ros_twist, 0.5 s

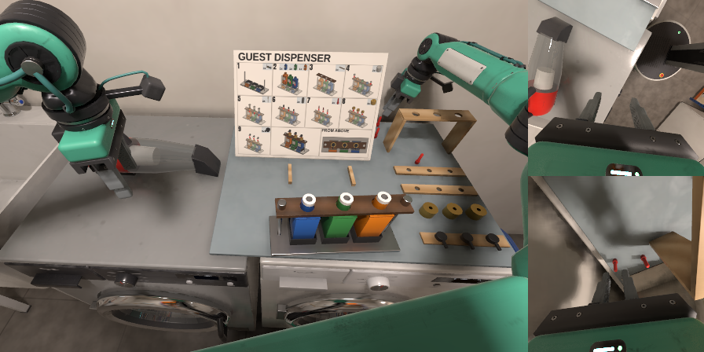R 743 -561 84, 14 23 -96, -85 52 0, 22. L 443 158 251, 0 0 -100, -100 -3 0, 54. Base. Camera 132 -17 569, 64 -13 -76, -20 -98 0

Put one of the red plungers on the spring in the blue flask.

right_twist: {linear: {x: 0.012, y: 0.016, z: -0.071}, angular: {x: -0.02, y: -0.01, z: 0.02}}
right_gripper: {position: 0.022}
left_twist: {linear: {x: 0.000, y: 0.001, z: 0.000}, angular: {x: 0.00, y: 0.00, z: 0.00}}
left_gripper: {position: 0.054}
cmd_vel: {linear: {x: 0.000, y: 0.000}, angular: {z: 0.000}}
